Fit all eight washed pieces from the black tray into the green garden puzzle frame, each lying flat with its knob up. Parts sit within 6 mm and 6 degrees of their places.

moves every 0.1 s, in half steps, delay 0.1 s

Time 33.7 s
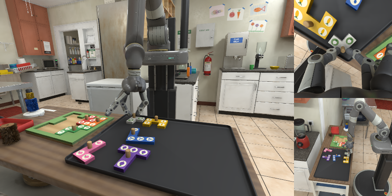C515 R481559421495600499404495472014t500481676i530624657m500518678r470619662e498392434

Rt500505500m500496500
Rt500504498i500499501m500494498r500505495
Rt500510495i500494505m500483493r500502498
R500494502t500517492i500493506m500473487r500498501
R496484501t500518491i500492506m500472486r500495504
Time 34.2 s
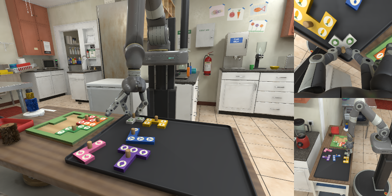C515 R481559422495600499404495472009t500484676i530621660m500517678r470617663e498392435

R483462503t500518492i500492506r500495504
R468446506i500492506r500497502
R442448514500502500500i500492505m500472487r500498502
R417460519i500492505r500498501
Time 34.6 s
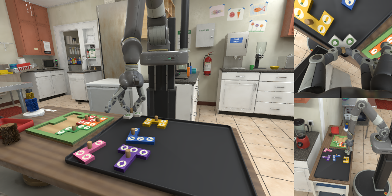C515 R476549423495600498404495472008t500485675i530612667m500516677r470610669e503385441

R394476521i500492505r500498501
R381492524i500492505
R377500526500502500500i500492505e435520500
R375500525e437522498
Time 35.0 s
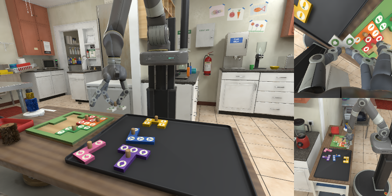C515 R452545428496600499404495473008t500485675i530602673m500516677r470603673e491386444

R377500526e436524504
R377500526502502502500e435528508
R377500526e435530508
R379500524500502502500e438532507
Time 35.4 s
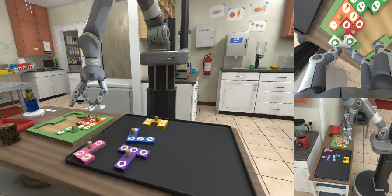C515 R425545433496600499403496474008t500485675i530598675m500516677r470603674e476393445

R392502522e442534505
R409508519e448534506
R434524514e453538503
R458538508e460538498
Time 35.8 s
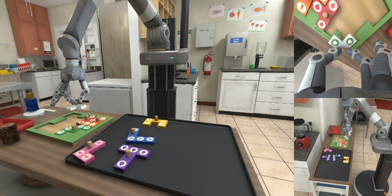C515 R402547438496600499403496475008t500485675i530598675m500516677r470603674e464401445

R481534503e474528497
R496522499e488516498
R500510500
hold
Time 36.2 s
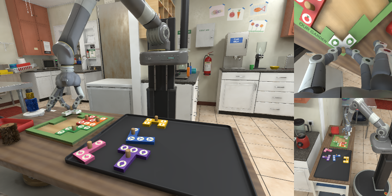C515 R398554439495600499403495475008t500485675i530598675m500516677r470603674e460405445

hold
hold
R504500501498498502500
R504500501497496504500
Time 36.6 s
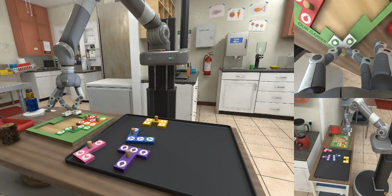C515 R398554438495600498403494475008t500485675i530598675m500516677r470603674e460405446

R502502500
R502504498
R500506500
R500508500
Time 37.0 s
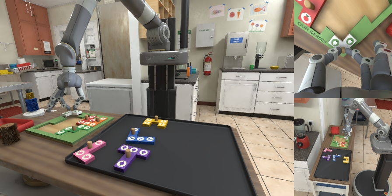C515 R398555438493600498404493473008t500485675i530598675m500516677r470603674e460405446

R500510500
R500512500
R500512500
R500510500
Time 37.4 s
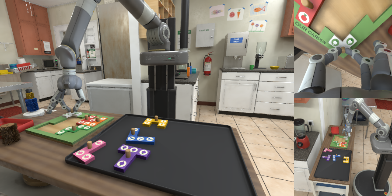C515 R398557439493600498404493473008t500484675i530598675m500516677r470603674e458406446

hold
hold
hold
R498496498
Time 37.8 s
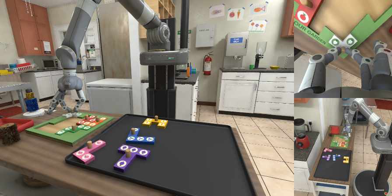C515 R398557439493600498404493474008t500484676i530598675m500515677r470603674e458407446

R498488498
R500486498
R500486500
R500488500
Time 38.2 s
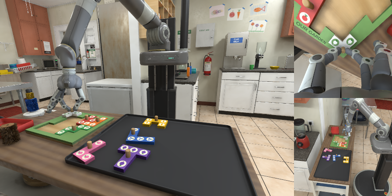C515 R398555439493600498404493473008t500484675i530598675m500516677r470603674e459405446

R500494500
hold
hold
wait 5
R500498500502498498500
